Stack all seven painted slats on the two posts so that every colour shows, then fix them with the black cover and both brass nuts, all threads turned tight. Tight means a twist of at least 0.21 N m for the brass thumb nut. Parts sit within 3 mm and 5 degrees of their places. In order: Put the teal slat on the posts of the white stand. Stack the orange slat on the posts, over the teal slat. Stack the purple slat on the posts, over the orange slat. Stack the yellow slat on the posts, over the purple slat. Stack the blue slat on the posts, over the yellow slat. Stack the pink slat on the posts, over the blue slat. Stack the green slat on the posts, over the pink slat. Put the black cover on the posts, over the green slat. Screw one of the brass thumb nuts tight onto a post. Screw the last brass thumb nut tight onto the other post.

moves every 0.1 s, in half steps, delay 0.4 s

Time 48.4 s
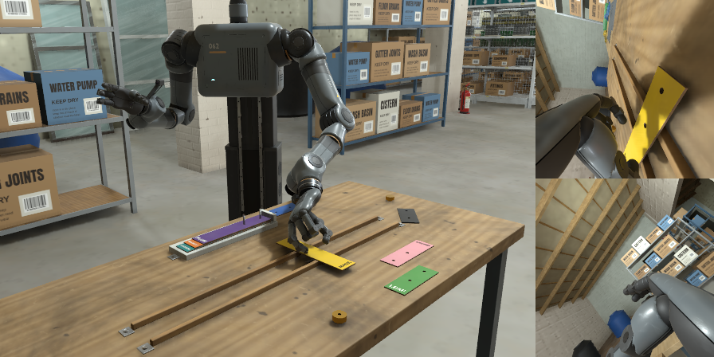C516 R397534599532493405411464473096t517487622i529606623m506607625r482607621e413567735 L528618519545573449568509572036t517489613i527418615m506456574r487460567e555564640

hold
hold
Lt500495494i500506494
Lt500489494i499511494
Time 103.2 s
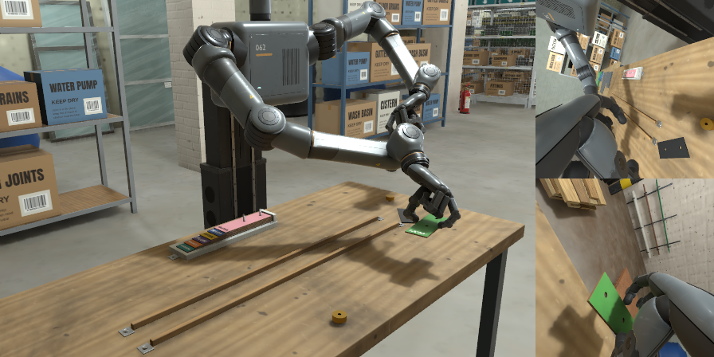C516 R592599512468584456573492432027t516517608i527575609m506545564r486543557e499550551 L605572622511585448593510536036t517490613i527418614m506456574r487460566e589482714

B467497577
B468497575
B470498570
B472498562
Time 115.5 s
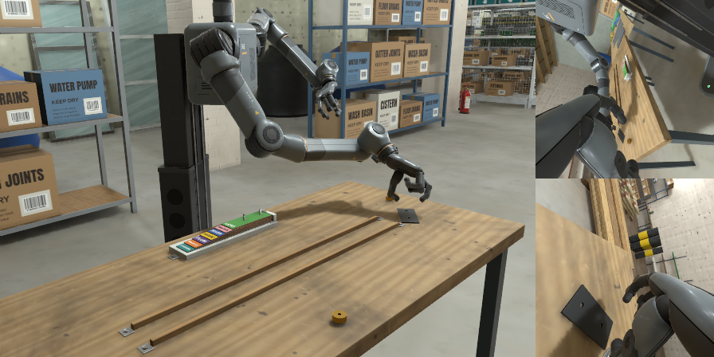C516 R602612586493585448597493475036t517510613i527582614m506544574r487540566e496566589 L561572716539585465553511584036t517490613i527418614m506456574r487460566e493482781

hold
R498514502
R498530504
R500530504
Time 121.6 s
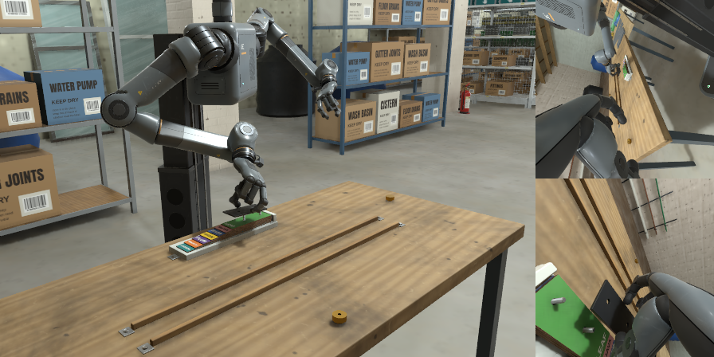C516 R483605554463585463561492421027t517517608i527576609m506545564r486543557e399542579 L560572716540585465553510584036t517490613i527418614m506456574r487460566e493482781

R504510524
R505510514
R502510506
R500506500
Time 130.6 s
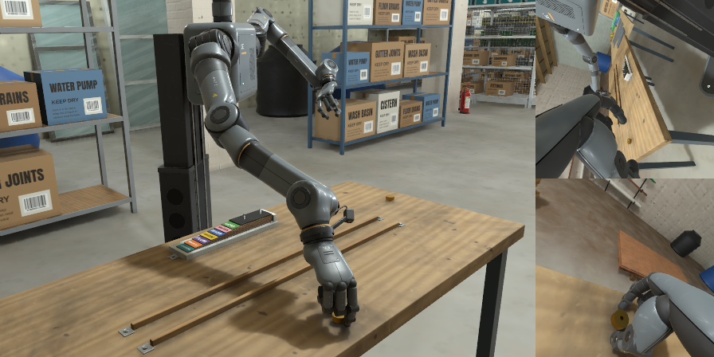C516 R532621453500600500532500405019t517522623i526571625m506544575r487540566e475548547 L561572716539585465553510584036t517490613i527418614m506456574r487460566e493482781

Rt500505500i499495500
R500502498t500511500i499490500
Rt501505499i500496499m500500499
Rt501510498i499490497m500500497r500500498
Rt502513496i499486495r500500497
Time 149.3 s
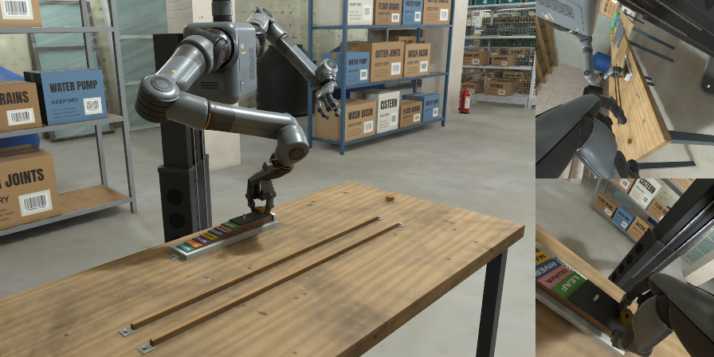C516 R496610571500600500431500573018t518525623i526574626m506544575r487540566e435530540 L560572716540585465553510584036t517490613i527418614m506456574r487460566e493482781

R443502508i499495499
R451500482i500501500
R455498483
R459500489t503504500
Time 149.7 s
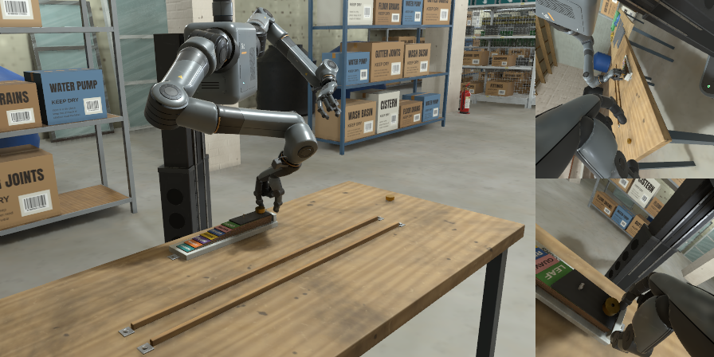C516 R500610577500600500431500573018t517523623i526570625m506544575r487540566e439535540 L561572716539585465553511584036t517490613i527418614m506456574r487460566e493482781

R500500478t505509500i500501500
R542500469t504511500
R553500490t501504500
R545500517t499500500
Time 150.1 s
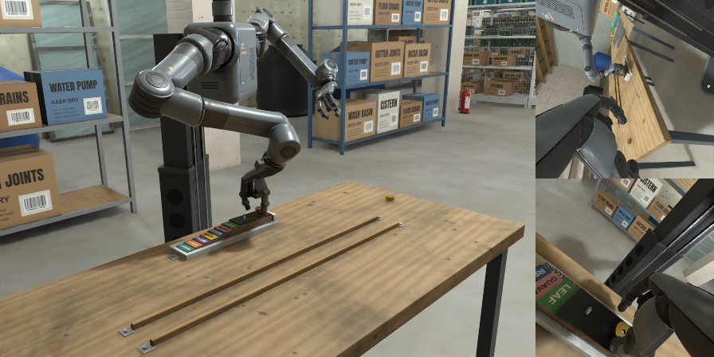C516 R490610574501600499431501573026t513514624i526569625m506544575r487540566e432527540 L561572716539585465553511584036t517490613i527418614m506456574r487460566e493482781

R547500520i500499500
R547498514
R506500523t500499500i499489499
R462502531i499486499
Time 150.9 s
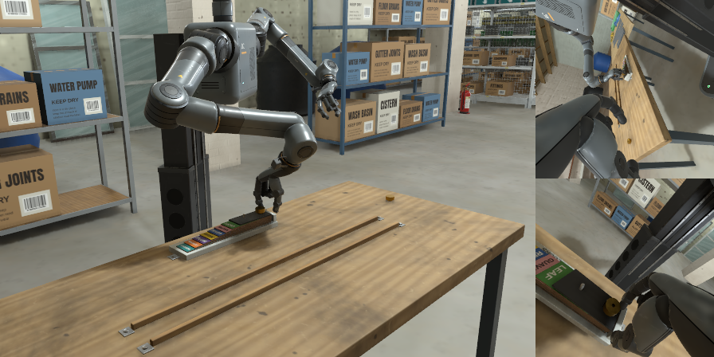C516 R499610577500600500431500573018t517523624i526571625m506544575r487540566e440534540 L561572717539585465553511584036t517490613i527418614m506456574r487460566e493482781

R500500480t503508499
R544500469t502510499
R557500490t501504499
R547500518t499500500
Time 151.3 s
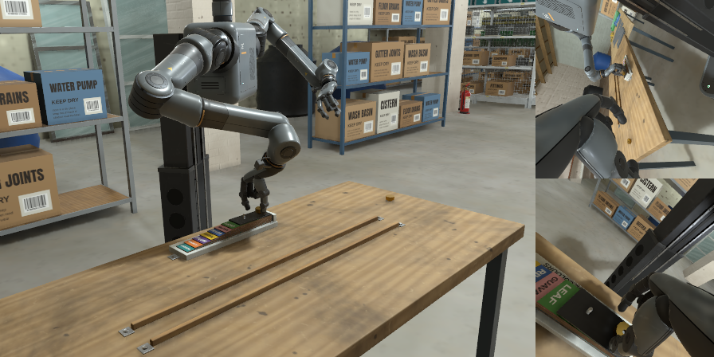C516 R489610574501600499431501573025t515515624i526569625m506544575r487540566e431527540 L561572716539585465553511584036t517490613i527418614m506456574r487460566e493482781

R545500519
R547498512i499493499
R517500517t500499500i499488499
R480502523i498485498
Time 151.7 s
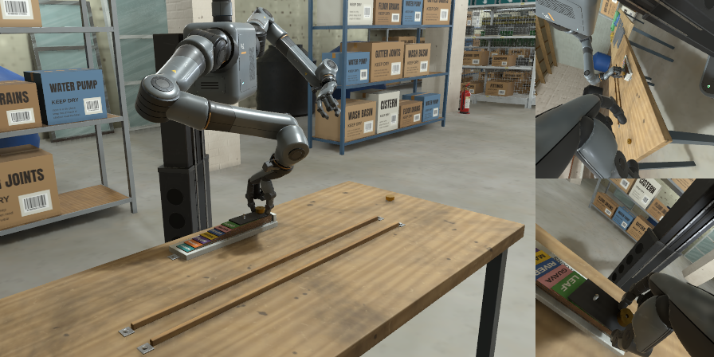C516 R496610571500600500431500573019t518524623i526575625m506544575r487540566e435530540 L560572716540585465553510584036t517490613i527418614m506456574r487460566e493482781

R460502505i499493499
R461498483i500501500
R477498484
R494500494i500503500
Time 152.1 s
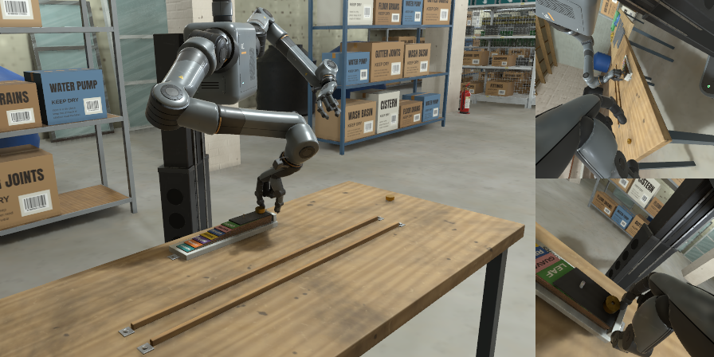C516 R501610576500600500431500573018t517523623i526570625m506544575r487540566e440535540 L561572717539585465553511584036t517490613i527418614m506456574r487460566e493482781

hold
hold
R502500498500520500500t500499500
R502500496500538500500
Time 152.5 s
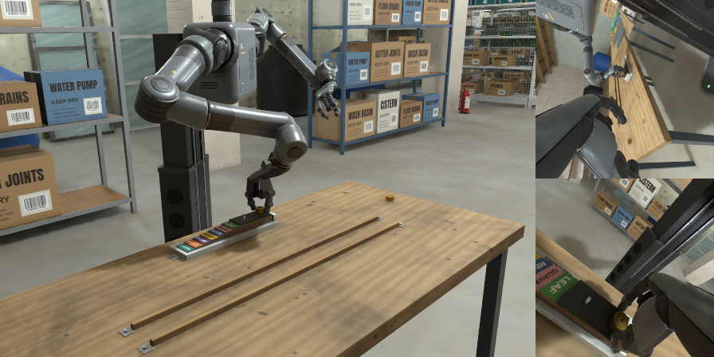C516 R494610574501600500431501573017t517523623i526569625m506544575r487540566e435530540 L560572716540585465553510584036t517490613i527418614m506456574r487460566e493482781

R500500498500528500500
R500500500500510500500
hold
hold
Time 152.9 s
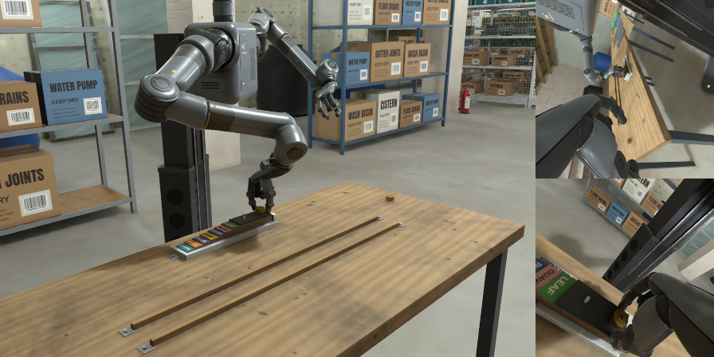C516 R495610574500600500439500579019t517522623i526571625m506544575r487540566e434530540 L561572716539585465553511584036t517490613i527418614m506456574r487460566e493482781

Rt500505500i499496500
Rt500511500i499490500
Rt500508500i499494500
Rt501504499i500495498m500500499r500500499
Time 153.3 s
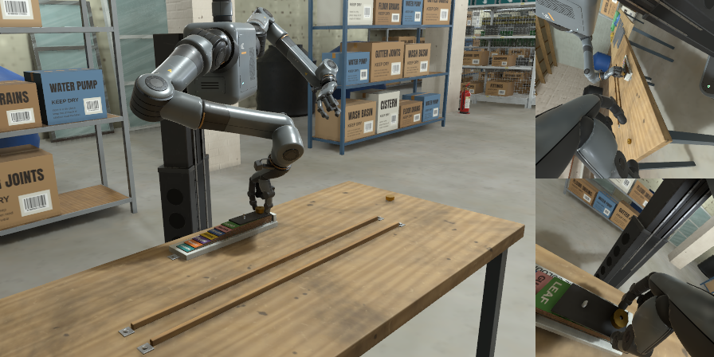C516 R495610574500600500446500584019t517522623i526571625m506544575r487540566e432529541 L561572716539585465553511584036t517490613i527418614m506456574r487460566e493482781

Rt502515495i499484494m500500497r500500497
Rt503526489i498473488
R500500498t503527489i498472488m500500497r500500497
Rt504528488i498469486m500500497r500500497
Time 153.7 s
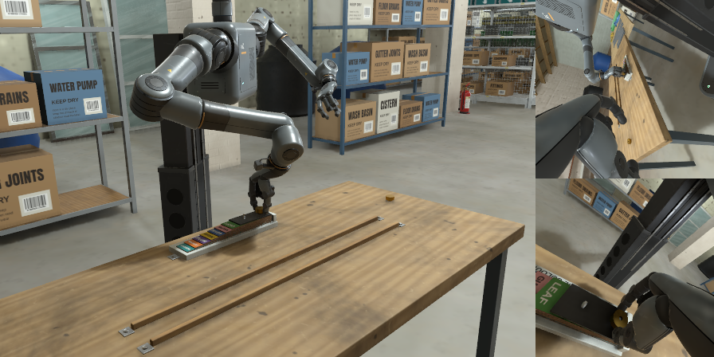C516 R495610574500600500446500584011t516528624i525568625m506544575r487540566e432529541 L560572716540585465553511584036t517490613i527418614m506456574r487460566e493482781

Rt505527489m500500497r500500497
Rm500500497r500500497
Rm500500497r500500497
hold
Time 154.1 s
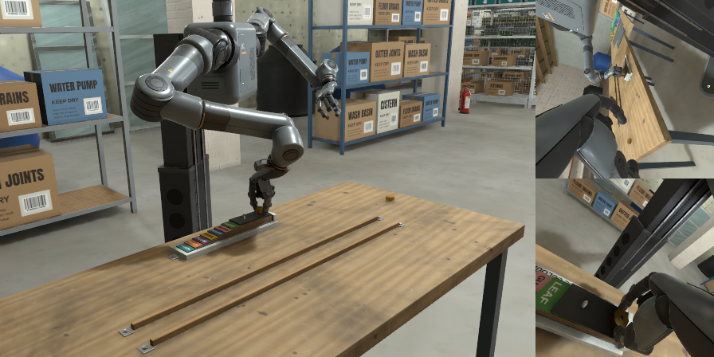C516 R495610574500600500446500584008t515531622i525567624m506544571r487540563e432529541 L561572716539585465553511584036t517490613i527418614m506456574r487460566e493482781

Rt507527489m500500497r500501498
hold
hold
R502500500500514500500m500501498r500501499
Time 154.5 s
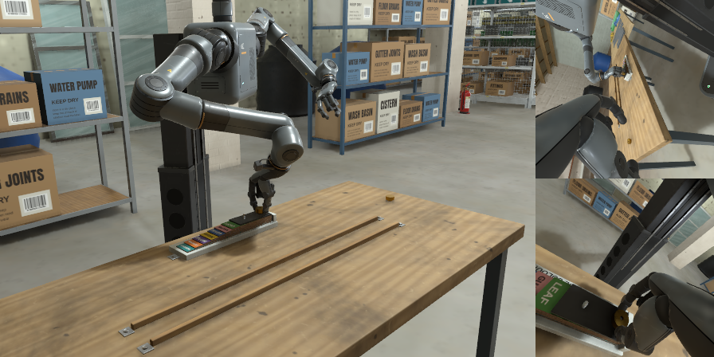C516 R495610574500600500446500584007t514531622i525566624m506544567r487540559e432529541 L560572716539585465553510584036t517490613i527418614m506456574r487460566e493482781

R502500498500530500500
R500498498500536500500
R502498500500536498500
R502500500498536498500t511527489r500501500
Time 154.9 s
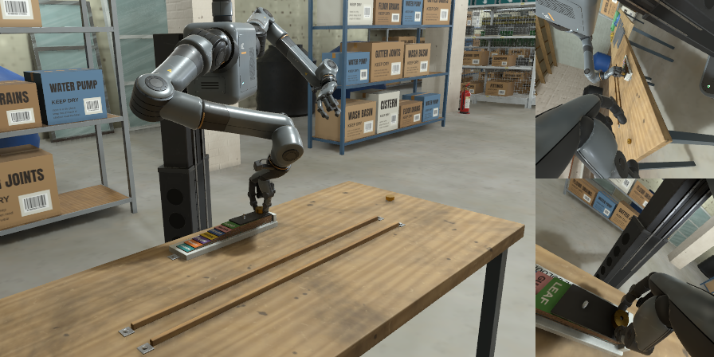C516 R495610574500600500447500585007t514531622i525566624m506544565r487541557e432529541 L560572716539585465553510584036t517490613i527418614m506456574r487460566e493482781

R502500498498536500500
R502498500500536500500
R502500500500536500500
R502500498500536500500
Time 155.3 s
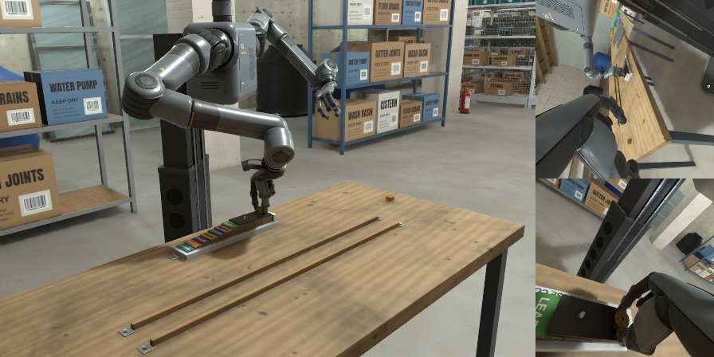C516 R495610573500600500471500596007t512532622i525565624m506545563r487542557e426528543 L560572716540585465553510584036t517490613i527418614m506456574r487460566e493482781

R502500498500536498500t513528488
R502500500498536498500
R502500500498536500500
R502500500500536500500
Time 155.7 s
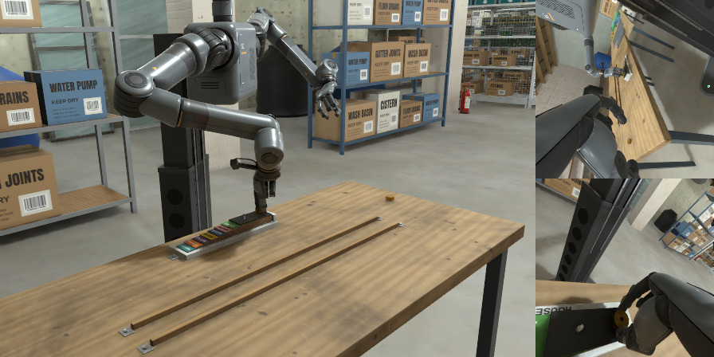C516 R495610573500600500498500600007t512531622i525564624m506545563r486543557e419528546 L560572716539585465553511584036t517490613i527418614m506456574r487460566e493482781

R500500500500536500500
R500500500500536500500
R500500500500534500500
R500500500500522500500t515529488i498472487
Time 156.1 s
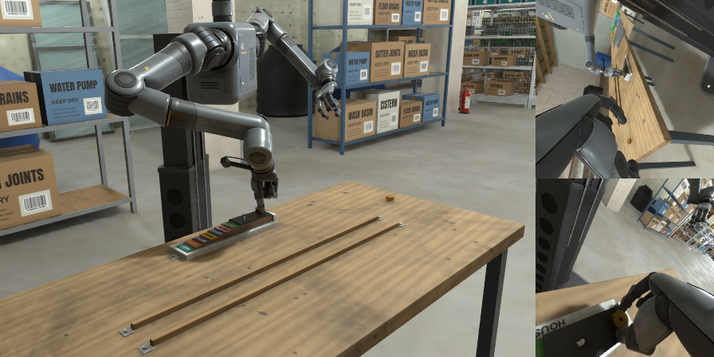C516 R495610573500600499525501597007t512531622i525564624m506545563r486543557e413527551 L560572716539585465553511584036t517490613i527418614m506456574r487460566e493482781

hold
hold
Rt511522492i498478491
R500498500t504508498i499492498
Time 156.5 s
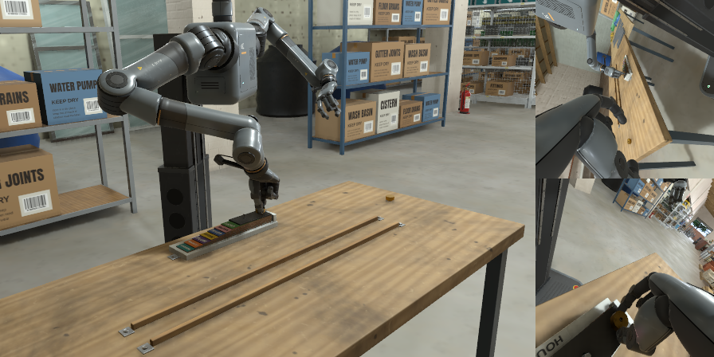C516 R495610573500600500548500588007t511531622i525564624m506545563r486543557e406527557 L560572716539585465553510584036t517490613i527418614m506456574r487460566e493482781

Rt500499500i500501500
R500496498t501499500i500501500
Rt501498500i500502500
R500496500t501498500i500501500
R500492500t500496500i500502500
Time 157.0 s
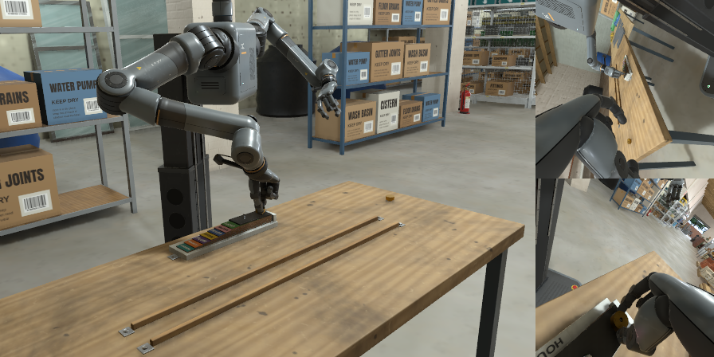C516 R495610573500600500548500588008t510531622i525564624m506545563r486543557e406527557 L560572716539585465553510584036t517490613i527418614m506456574r487460566e493482781

R500488500i500503500
R500480500t500498500i500502500
R506476504t503496501m500499505r500499504
R541486521500502500500t504497501m500500506r500498506
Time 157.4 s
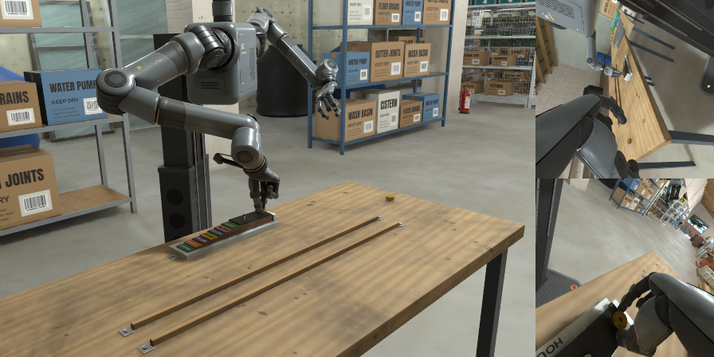C516 R495610573500600500549500587012t511528622i525567624m506545563r486543557e405527558 L561572716539585465553511584036t517490613i527418614m506456574r487460566e493482781

R581496538498504500500t505497501m500500506r500498507
R599500546498506500500m500500506r500499505
R601500546500506498500i500501501m500499505r500500504e578560474
R601502548500506498500m500499504e583566484
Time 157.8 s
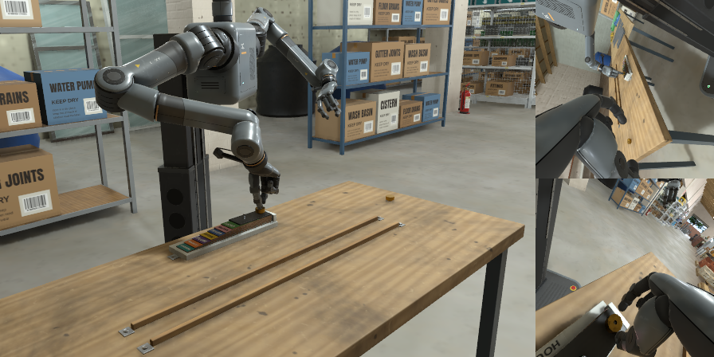C516 R495606573500600500549500587016t511525622i526570624m506545564r487542558e405526558 L561572716540585465553510584036t517490613i527418614m506456574r487460566e493482781

R599500550500506498500
R599500550500506498500m500500501
R599502548500506500500
R601500548500506500500
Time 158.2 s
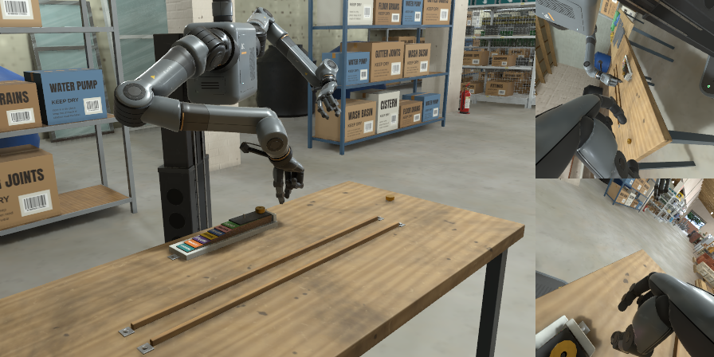C516 R515605582500600499552501585019t516522623i526570625m506544573r487541565e420536550 L561572716539585465553510584036t517490613i527418614m506456574r487460566e493482781

R599500546500506498500
R599500548500506498500
R599500550500506498500
R597500547500506498500
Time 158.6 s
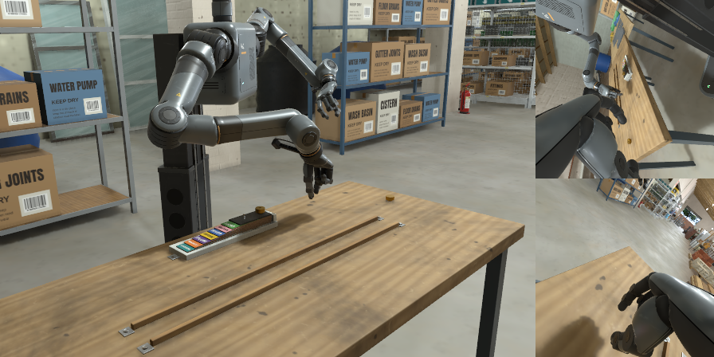C516 R537605593499600499556501583019t516522623i526571625m506544575r487541566e441549549 L560572716540585465553510584036t517490613i527418614m506456574r487460566e493482781

R597502545500506498500
R599502548500506498500
R599502548500506498500
R597504545500506498500
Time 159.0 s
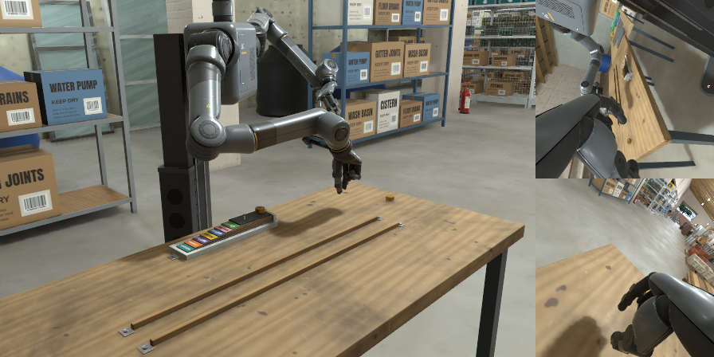C516 R559605604499600499560501580019t516522623i526571625m506544575r487541566e463558555 L561572716540585465553510584036t517490613i527418614m506456574r487460566e493482781

R593508543500506498500
R577516536500506498500
R554524524
R527530512500504498500
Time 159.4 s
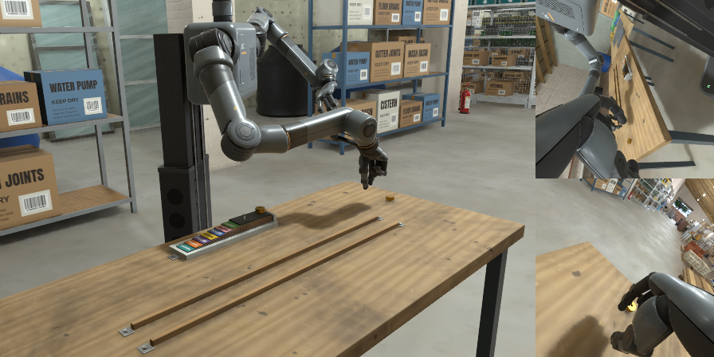C516 R581606615499600500563501578019t516522623i526571625m506544575r487541566e484560564 L561572716540585465553510584036t517490613i527418614m506456574r487460566e493482781

R506532500
R498520498
R498506498500500498500
hold
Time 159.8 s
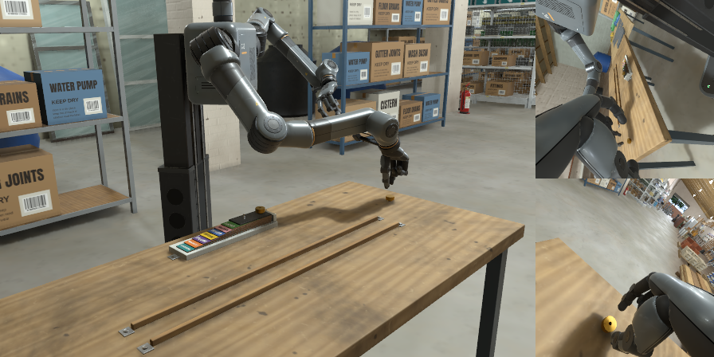C516 R598609623499600499565501576019t516522623i526571625m506544575r487541566e500558575 L561572716539585465553510584036t517490613i527418614m506456574r487460566e493482781

hold
R498518500
R496532500
R496534502
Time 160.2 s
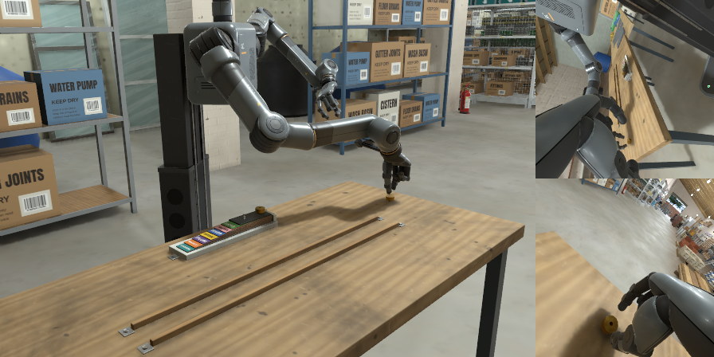C516 R599613623500600500566501575019t516522623i526571625m506544575r487541566e500559577 L560572716540585465553510584036t517490613i527418614m506456574r487460566e493482781

R498526502
R500518500
R500510498
R498506498
